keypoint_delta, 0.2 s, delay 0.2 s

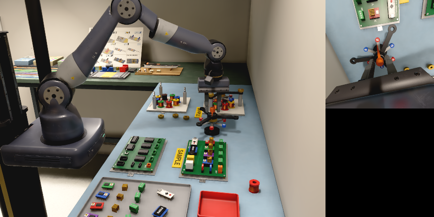R 177 440 1094, 0 100 0, -100 0 5, 32. Base. Camera 540, -1 37 93, 100 3 0

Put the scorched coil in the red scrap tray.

R482467537504500507495500494 B500500500
